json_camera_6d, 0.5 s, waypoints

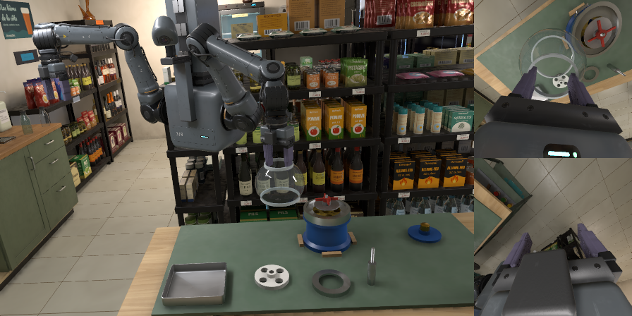R -672 -231 1395, 7 94 34, -85 -12 51, 94. L 131 18 1159, 8 94 34, 76 16 -63, 62. Base. Camera 716, -7 -94 -34
{"right": {"position": [-0.672, -0.231, 1.395], "rotation": [-0.519, 0.325, -0.790, -0.852, -0.119, 0.510], "gripper": 0.094}, "left": {"position": [0.131, 0.018, 1.159], "rotation": [0.650, -0.309, 0.695, 0.756, 0.161, -0.635], "gripper": 0.062}, "base": [0.000, 0.000, 0.000]}

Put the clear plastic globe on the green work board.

{"right": {"position": [-0.672, -0.231, 1.394], "rotation": [-0.519, 0.325, -0.791, -0.852, -0.118, 0.510], "gripper": 0.094}, "left": {"position": [0.079, 0.104, 1.195], "rotation": [0.648, -0.309, 0.696, 0.758, 0.165, -0.632], "gripper": 0.067}, "base": [0.000, 0.000, 0.000]}
